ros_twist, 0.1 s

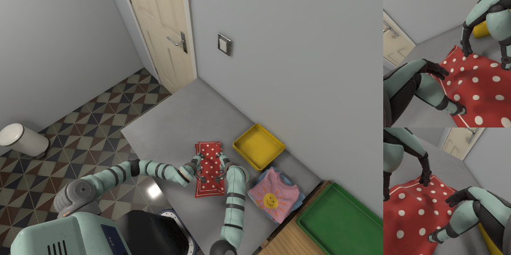R 601 68 39, -18 19 -97, 55 84 6, 69, tips 12 -2 104, 18 80 106, 4 80 106. L 530 124 37, 20 -14 -97, -74 -67 -6, 69, tips 12 2 105, 18 -80 106, 3 -80 106. Base. Camera 394 -127 983, 22 43 -88, 78 -61 -11

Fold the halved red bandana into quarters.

right_twist: {linear: {x: 0.000, y: -0.001, z: -0.027}, angular: {x: 0.00, y: 0.00, z: 0.00}}
right_gripper: {position: 0.069}
right_thumb: {thumb_x: 0.000, thumb_y: 0.000, thumb_z: 0.000}
right_index: {index_x: 0.000, index_y: 0.000, index_z: 0.000}
right_middle: {middle_x: 0.000, middle_y: 0.000, middle_z: 0.000}
left_twist: {linear: {x: 0.000, y: -0.001, z: -0.020}, angular: {x: 0.00, y: 0.00, z: 0.00}}
left_gripper: {position: 0.069}
left_thumb: {thumb_x: 0.000, thumb_y: 0.000, thumb_z: 0.000}
left_index: {index_x: 0.000, index_y: 0.000, index_z: 0.000}
left_middle: {middle_x: 0.000, middle_y: 0.000, middle_z: 0.000}
cmd_vel: {linear: {x: 0.000, y: 0.000}, angular: {z: 0.00}}
